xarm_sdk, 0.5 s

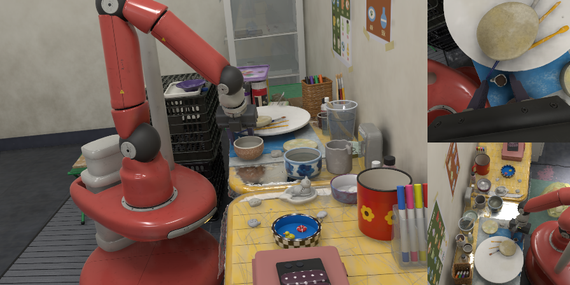R 210 267 526, -22 32 -92, 83 56 0, 46. Camera 1093 -564 1010, -72 59 -37, 66 74 -12
arm.set_servo_cartesian([210.4, 267.4, 526.1, -179.7, -22.7, 124.2])
arm.set_gripper_position(354)

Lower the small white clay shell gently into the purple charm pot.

arm.set_servo_cartesian([209.9, 269.0, 524.2, -179.8, -22.7, 124.2])
arm.set_gripper_position(330)
